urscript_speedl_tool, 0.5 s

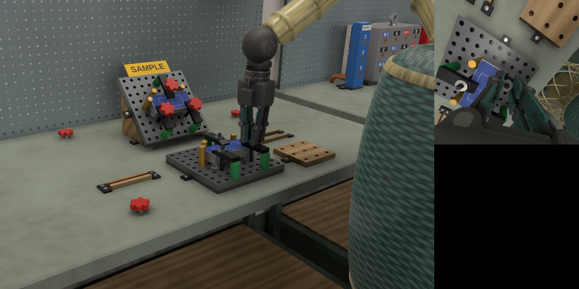R 105 392 1092, -1 100 -1, 81 0 -59, 19. Base. Camera 489, 1 36 93, 100 -3 0

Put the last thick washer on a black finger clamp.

speedl(in_tool([-0.002, 0.001, 0.003, 0.00, 0.00, 0.00]), a=5)
rq_move(179)
set_base([0.000, 0.000, 0.000])
